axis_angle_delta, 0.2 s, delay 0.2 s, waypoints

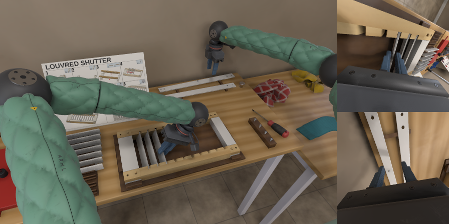R 997 -309 107, -1 1 -100, -100 -3 1, 47. L 614 67 42, 0 58 -82, 1 82 58, 14. Base. Camera 139 193 736, 68 -21 -70, -29 -96 1

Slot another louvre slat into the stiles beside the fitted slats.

right position: 0.0 -0.1 0.0
left position: 0.2 0.5 4.0; rotation: -0.37 0.01 -0.93 8.0; gripper: 1.5
base: 0.0 0.1 0.0
